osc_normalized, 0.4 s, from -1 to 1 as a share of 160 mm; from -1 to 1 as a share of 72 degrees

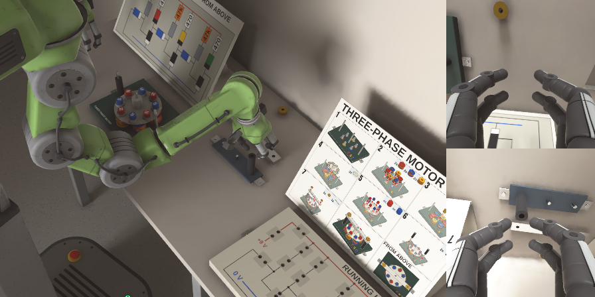R 475 -370 884, 29 -1 -96, 7 100 1, 24, tips 18 -20 147, 18 20 147, -18 19 146, -18 -20 146. L 481 278 891, 0 0 -100, 13 99 0, 36, tips 18 26 147, 18 -26 147, -18 -26 147, -18 26 147. Base. Camera -352 -910 2005, 52 41 -75, 62 -78 0

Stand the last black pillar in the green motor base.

[-0.001, 0.014, -0.026, -0.006, -0.004, 0.000, 0.59, 0.000, -0.012, 0.000, 0.000, 0.000, 0.000, 0.000, 0.011, -0.001, 0.000, -0.006, 0.000, 0.000, 0.000, 0.000, 0.000, 0.000, 0.000, 0.43, 0.000, 0.000, 0.000, 0.000, 0.000, 0.000, 0.000, 0.000, 0.000, 0.000, 0.000, 0.000, 0.000, 0.000, 0.000]
